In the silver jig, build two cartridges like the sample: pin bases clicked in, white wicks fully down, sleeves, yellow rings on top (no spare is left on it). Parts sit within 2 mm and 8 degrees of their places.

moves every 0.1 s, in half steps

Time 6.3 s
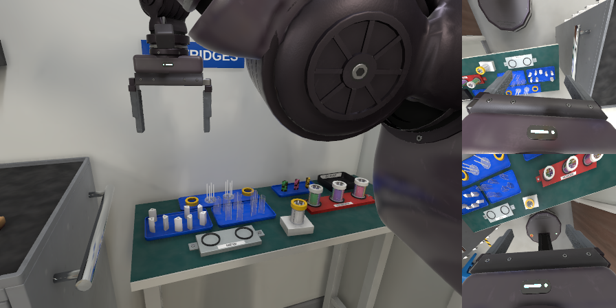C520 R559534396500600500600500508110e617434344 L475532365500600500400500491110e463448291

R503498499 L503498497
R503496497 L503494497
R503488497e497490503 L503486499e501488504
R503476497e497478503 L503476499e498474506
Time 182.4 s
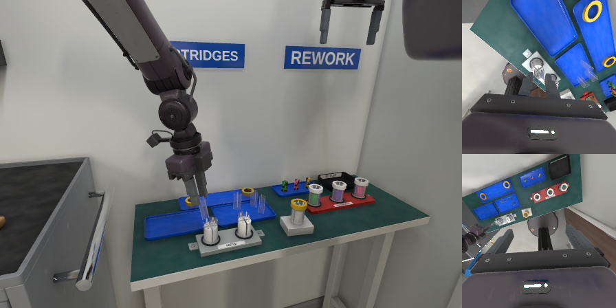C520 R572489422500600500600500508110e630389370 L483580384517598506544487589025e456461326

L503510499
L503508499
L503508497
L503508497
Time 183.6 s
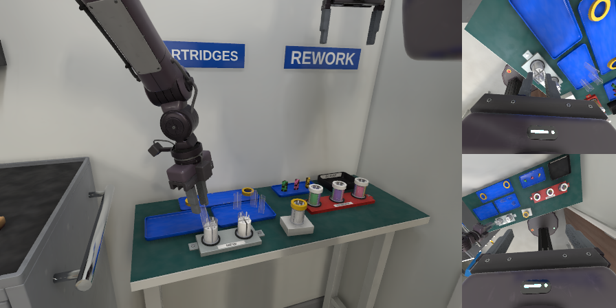C520 R572489421500600500600500508110e630389370 L484585384517598505544488589025e457464328

hold
L504500501
L504504499498500506500
L504506499496500511500
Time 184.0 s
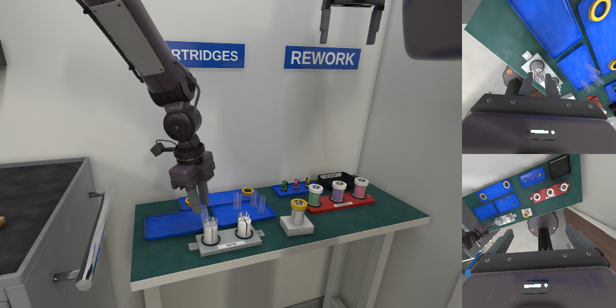C520 R572489421500600500600500508110e630389370 L484585384514599504545490589025e457465329

L506504500496500511500
L506502500498500508500
L504502499498500508500
L503502499498500508500
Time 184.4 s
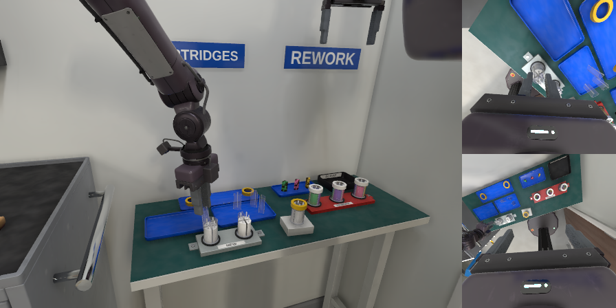C520 R572489422500600500600500508110e630389370 L485587385507600502545495589025e457467331

L504502499498500508500
L505502497498500508500
L504504499498500508500
L504506499498500508500
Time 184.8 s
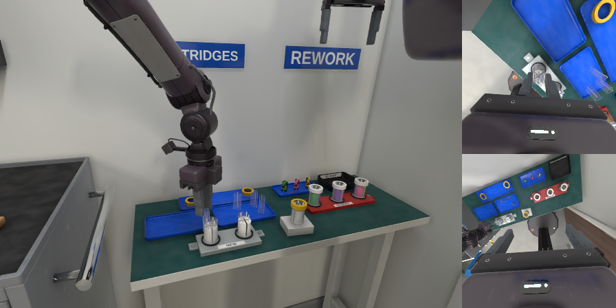C520 R572489421500600500600500508110e630389370 L486588385502600500545499589025e458469334

L504506499499500504500
L503508499500500500500
L501510496499500497500
L503508497499500497500
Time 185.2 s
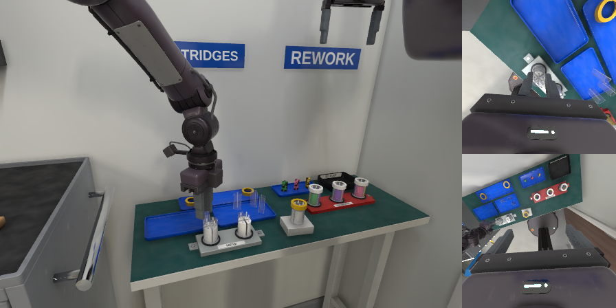C520 R572489421500600500600500508110e630389370 L486590385502600499545500589025e459471335

L503508499499500497500
L501508498499500497500
L501508498e503502511
L503508499
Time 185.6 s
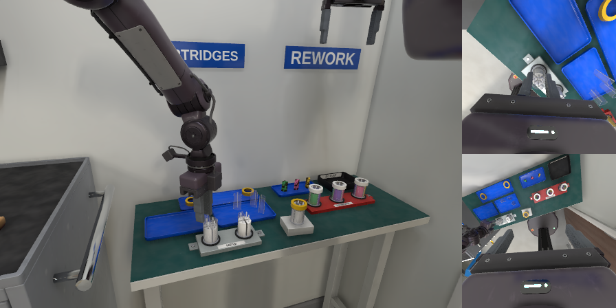C520 R572489422500600500600500508110e630389370 L486592385503600498545500589025e459471336

hold
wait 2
L501498496500500500507
hold
L503498499
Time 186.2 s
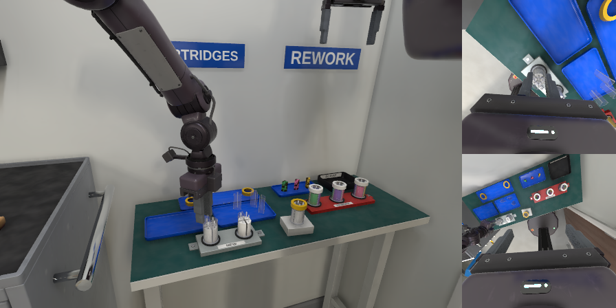C520 R572489421500600500600500508110e630389370 L486593385503600498545500589025e459471337

hold
hold
hold
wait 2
L497488501
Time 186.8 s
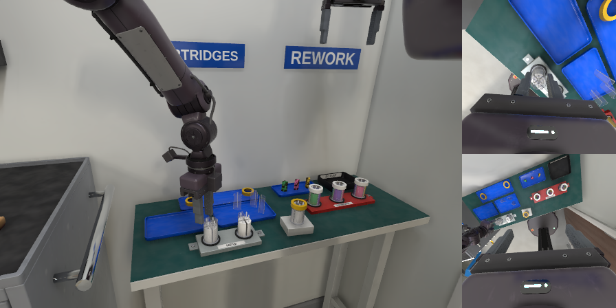C520 R572489422500600500600500508110e630389370 L486592385503600498545500589032e459472337

L493478502500504500516
L496480501500516500500
L501488498500530500500
L506494495502546501500
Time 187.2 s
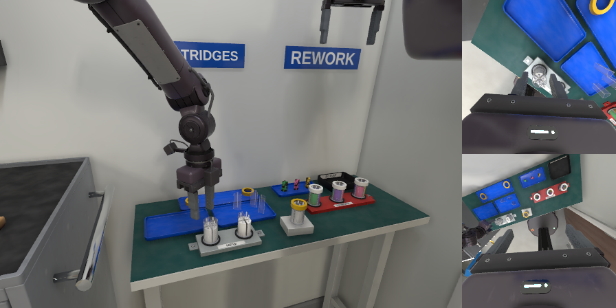C520 R572489421500600500600500508110e630389370 L485589385503600498560500580048e459470336

L506496495501556503500
L508496494501560503500
L510498495502560501500
L508498494502560501500
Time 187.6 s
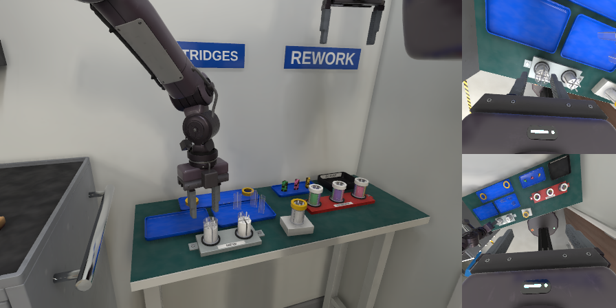C520 R572489422500600500600500508110e630389370 L486589384501600498589500545048e458470336

L510498495502560501500
L510498495502558501500
L510498495502558501500
L510496495502560501500
